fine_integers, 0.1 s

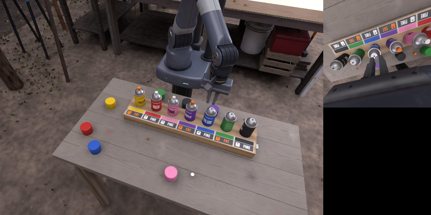R 391 252 196, 0 -1 -100, 1 -100 1, 14. Base. Camera 1019 262 820, -62 -23 -75, -37 93 2
39085,25208,19562,31313,156,35,1381,0,0,0

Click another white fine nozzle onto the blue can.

38360,26524,18392,31362,155,-6,645,9,7,0
